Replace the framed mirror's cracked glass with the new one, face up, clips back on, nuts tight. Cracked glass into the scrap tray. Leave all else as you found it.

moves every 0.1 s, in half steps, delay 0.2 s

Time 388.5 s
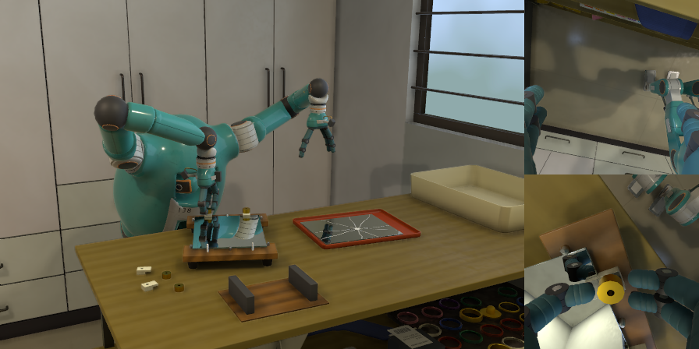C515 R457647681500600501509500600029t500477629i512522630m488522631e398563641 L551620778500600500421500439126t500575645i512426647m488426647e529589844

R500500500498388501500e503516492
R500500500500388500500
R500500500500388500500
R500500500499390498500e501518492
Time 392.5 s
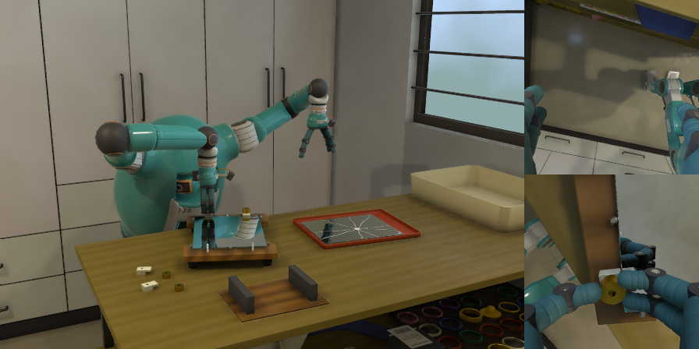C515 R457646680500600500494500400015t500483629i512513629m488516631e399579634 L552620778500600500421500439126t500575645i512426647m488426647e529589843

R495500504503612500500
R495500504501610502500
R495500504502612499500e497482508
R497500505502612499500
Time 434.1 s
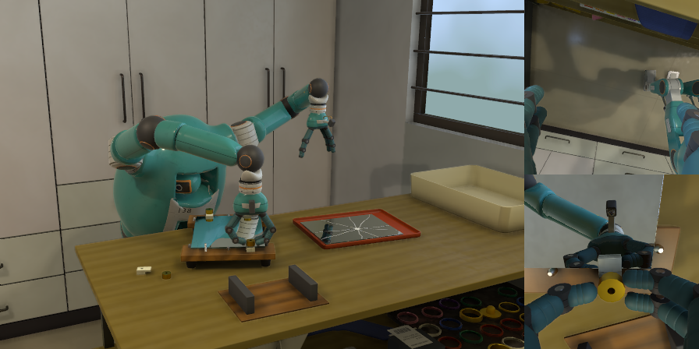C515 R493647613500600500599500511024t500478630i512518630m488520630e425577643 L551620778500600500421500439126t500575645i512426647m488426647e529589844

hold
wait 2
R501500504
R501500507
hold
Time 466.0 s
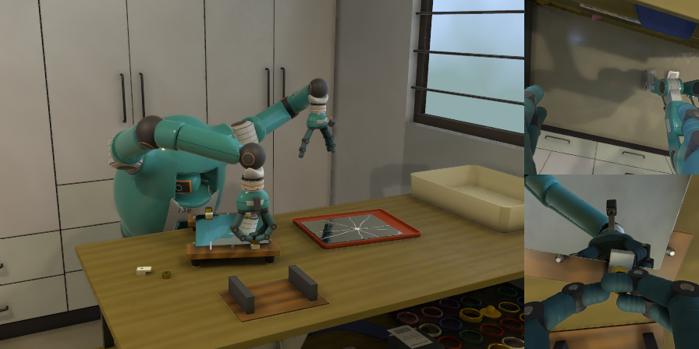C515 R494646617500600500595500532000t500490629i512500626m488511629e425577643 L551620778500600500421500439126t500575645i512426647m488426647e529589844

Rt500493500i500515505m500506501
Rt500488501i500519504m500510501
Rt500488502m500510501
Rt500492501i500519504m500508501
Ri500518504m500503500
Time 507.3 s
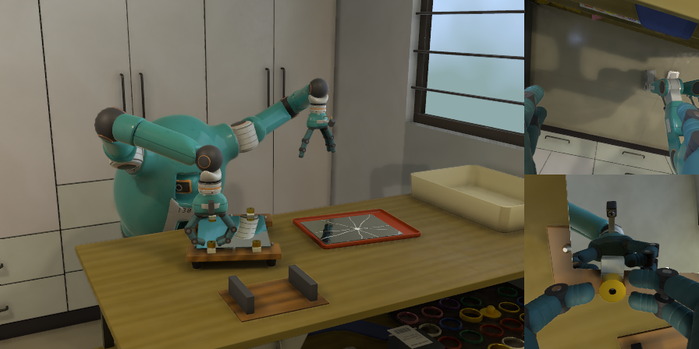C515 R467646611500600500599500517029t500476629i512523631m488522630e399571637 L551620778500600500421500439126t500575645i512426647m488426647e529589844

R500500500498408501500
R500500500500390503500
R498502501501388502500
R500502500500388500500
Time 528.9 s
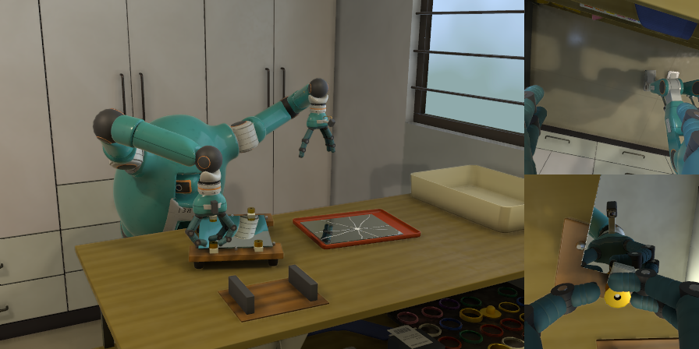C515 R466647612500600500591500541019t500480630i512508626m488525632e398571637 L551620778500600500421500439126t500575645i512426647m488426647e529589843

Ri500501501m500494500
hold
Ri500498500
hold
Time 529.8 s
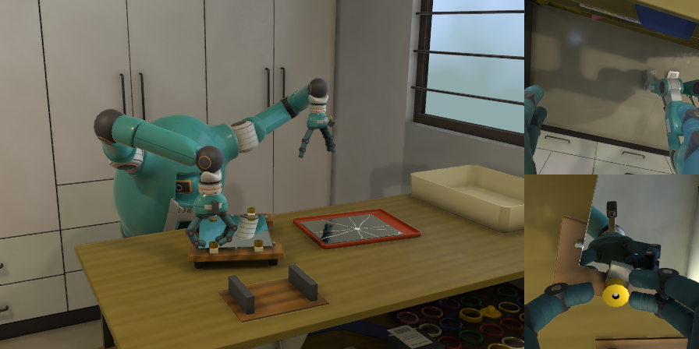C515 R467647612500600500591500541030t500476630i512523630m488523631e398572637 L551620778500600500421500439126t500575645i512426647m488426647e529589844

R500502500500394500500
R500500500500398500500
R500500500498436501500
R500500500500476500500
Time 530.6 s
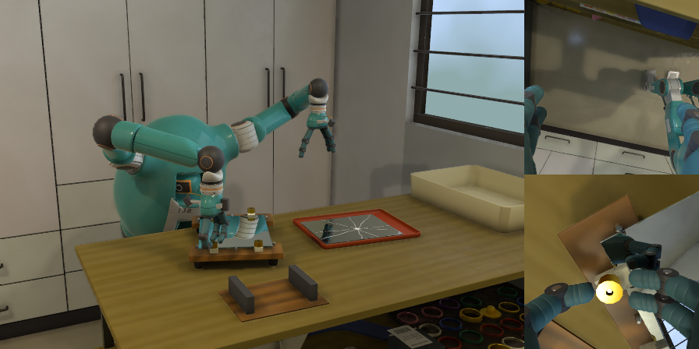C515 R468647612500600500533500594030t500476630i512523630m488522631e398576635 L551620778500600500421500439126t500575645i512426647m488426647e529589844

Rt500501500i500495500m500495500
Rt500498500m500495500
Ri500495501m500495500
Ri500495501m500495500
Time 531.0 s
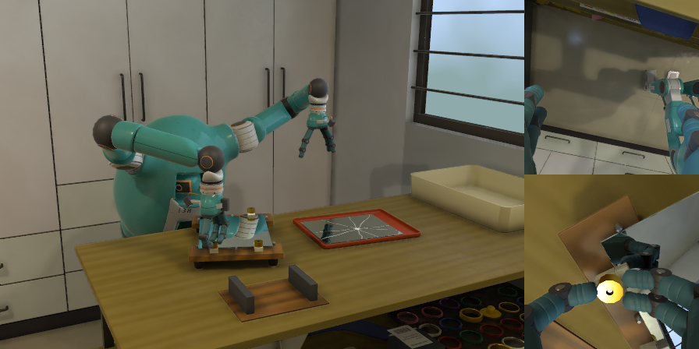C515 R468647612500600500533500594021t500479630i512517630m488517631e398575635 L551620778500600500421500439126t500575645i512426647m488426647e529589843

Ri500495500m500495500
Rt500505499i500498499m500498499
Rt500510496i500496497m500495497
Rt500511495i500496496m500494495
Rt500509496i500495497m500493496
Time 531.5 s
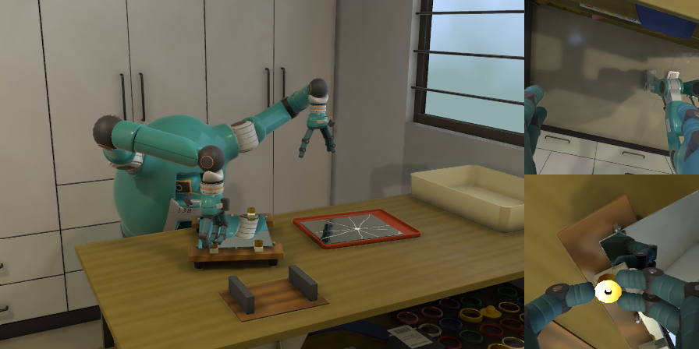C515 R468647612500600500533500594017t500478630i512512631m488512631e398575635 L551620778500600500421500439126t500575645i512426647m488426647e529589844

Rt500511495i500491496m500489495
Rt500513494i500490495m500488494
Ri500489494m500487493
R500500500500504500500t500513493
R500500500500520500500
R500500500500536500500
R500500500500544500500t500515492i500488493m500485491e505488506
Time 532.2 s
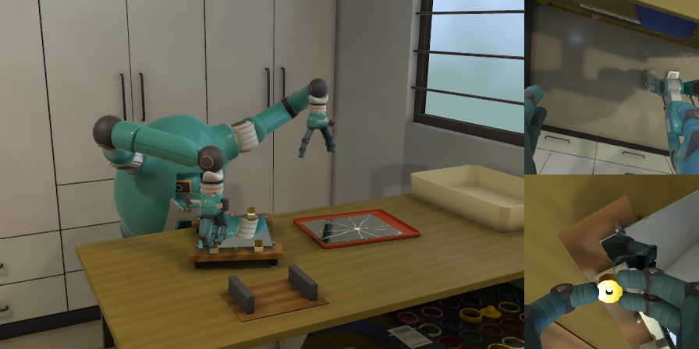C515 R468647612500600500534500594015t500480629i512512631m488513631e398575635 L551620778500600500421500439126t500575645i512426647m488426647e529589844

R500500500500544500500t500517491i500487492m500483490
R502500499500530500500t500518490m500481489
hold
hold
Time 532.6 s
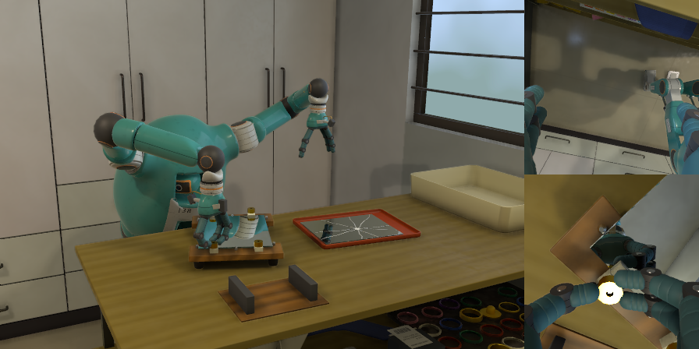C515 R468647612500600500559500580014t500481629i512510631m488514631e398574636 L551620778500600500421500439126t500575645i512426647m488426647e529589843

R502500499500524500500t500517490i500489492m500481489
R502500499499542498500
R502500496499532498500
R502500496500514500500t500516491i500492494m500482489
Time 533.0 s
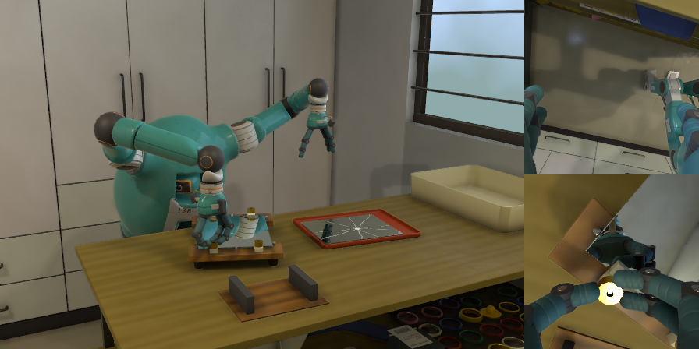C515 R468647612500600500568500573014t500481630i512509630m488515632e398573636 L551620778500600500421500439126t500575645i512426647m488426647e529589843

Rt500515491
Rt500514492
Rt500511494i500495496m500485492
Rt500504499i500498499m500495498
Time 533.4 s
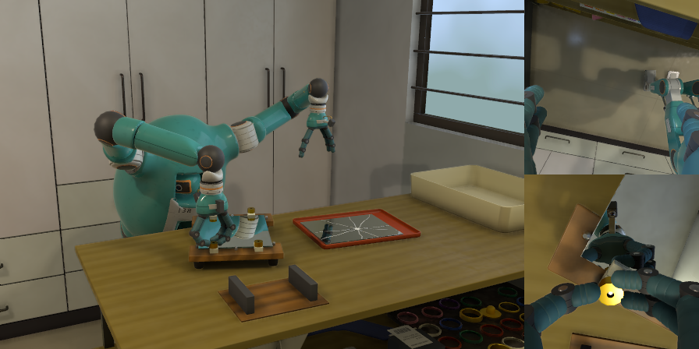C515 R468647612500600500578500563013t500481629i512508630m488515632e398573636 L551620778500600500421500439126t500575645i512426647m488426647e529589843

Rt500499500i500501500m500501500
Rt500498500i500502500m500502500
Rt500496500i500504500m500503500
Rt500495500i500505500m500504500
Rt500493500i500514500m500507499
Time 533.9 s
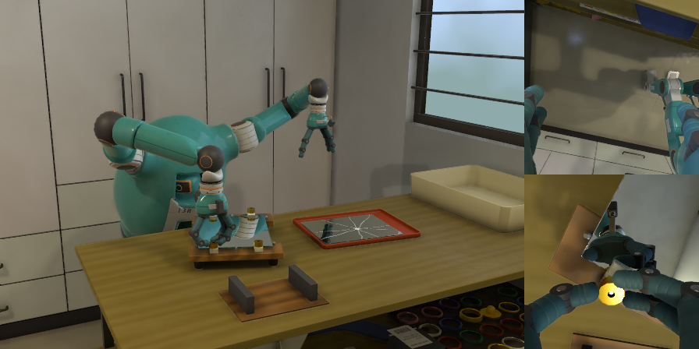C515 R467647612500600500578500563016t500480629i512509630m488517632e398573636 L551620778500600500421500439126t500575645i512426647m488426647e529589843

Rt500498500i500515500m500505499
Rm500503499
Rt500502500i500503500m500500499
hold
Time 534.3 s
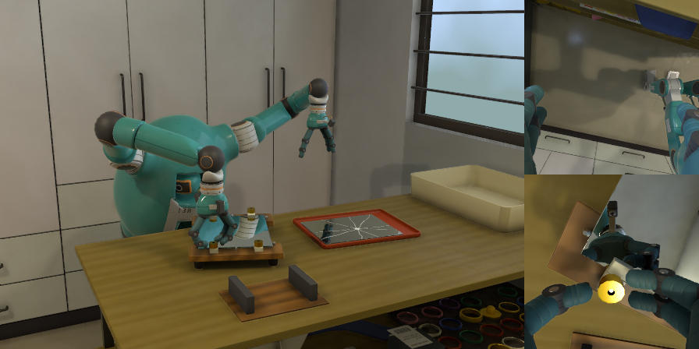C515 R468647612500600500578500563031t500475629i512522630m488523632e399573636 L551620778500600500421500439126t500575645i512426647m488426647e529589843

hold
Ri500498500
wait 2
R500478500t500491501i500509501m500509500
R498454501t500488505i500517510m500517510
R488444508t500484512i500519515m500519514
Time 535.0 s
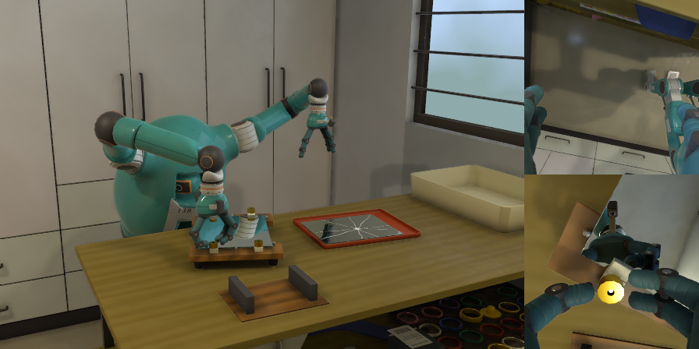C515 R468647612500600500578500563029t500476629i512522630m488523631e399573636 L551620778500600500421500439126t500575645i512426647m488426647e529589843

R471446515t500487513m500513512
R444448527
R423452540m500501502
R413456546e402496508
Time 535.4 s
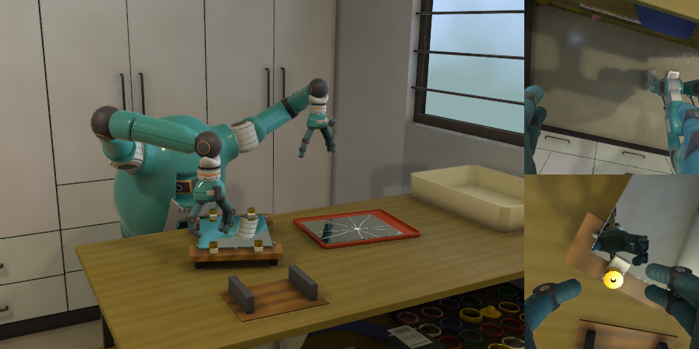C515 R465636613500600500578500563065t500460640i512542644m488542643e395569638 L551620778500600500421500439126t500575645i512426647m488426647e529589843

R414454547503502500500e402514505
R416454546t500499499e409524507
R416456543t500499500e415524512
R431462536
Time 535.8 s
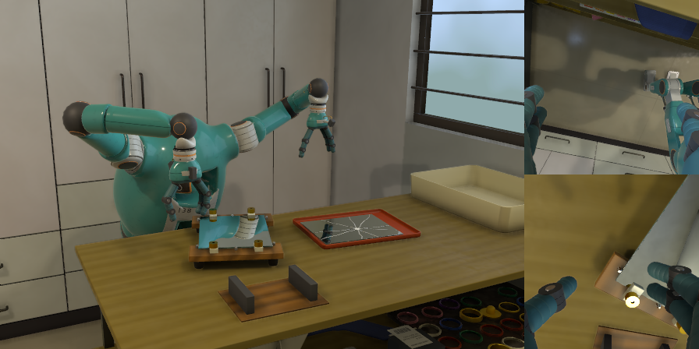C515 R447626622501600499578500563069t500457644i512543645m488543645e374568640 L551620778500600500421500439126t500575645i512426647m488426647e529589844

R451472526
R475486514
hold
hold
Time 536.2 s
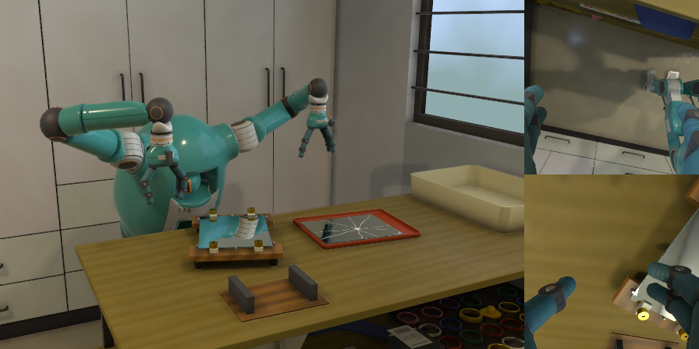C515 R432618630500600499578500562070t500456644i512543645m488543645e359571643 L551620778500600500421500439126t500575645i512426647m488426647e529589844

hold
hold
hold
hold
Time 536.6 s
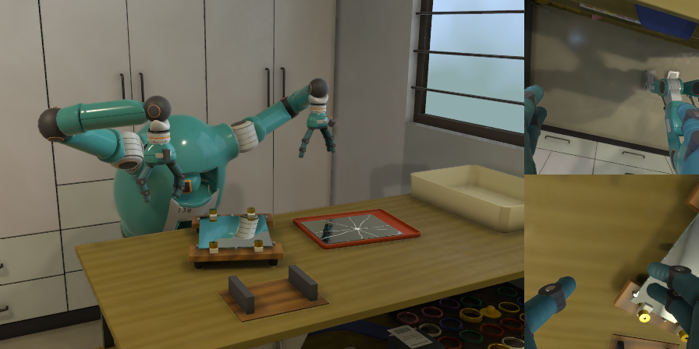C515 R431617630500600500578500562070t500456644i512543645m488543645e359571643 L551620778500600500421500439126t500575645i512426647m488426647e529589844

hold
hold
hold
hold
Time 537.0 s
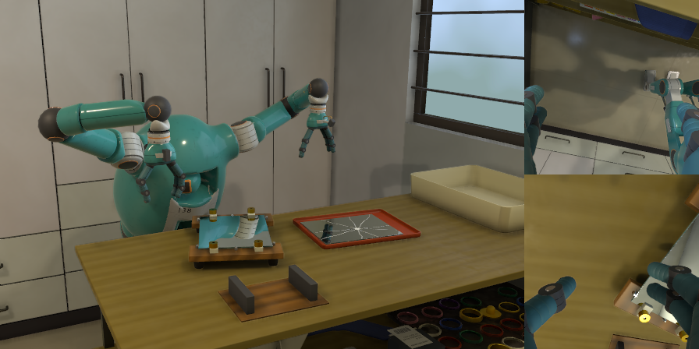C515 R431617630500600500578500562070t500456644i512543645m488543645e359571643 L551620778500600500421500439126t500575645i512426647m488426647e529589844

hold
hold
hold
hold
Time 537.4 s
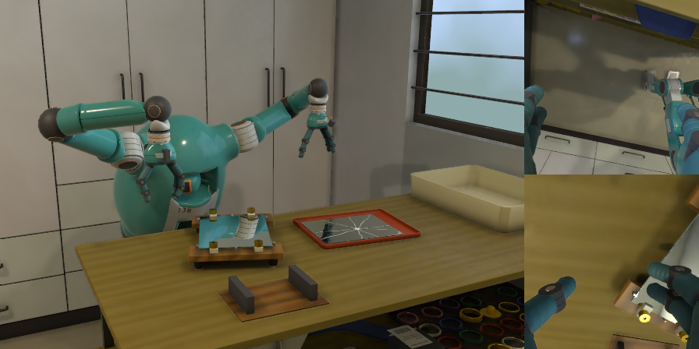C515 R431617630500600500578500562070t500456644i512543645m488543645e359571643 L551620778500600500421500439126t500575645i512426647m488426647e529589844

done
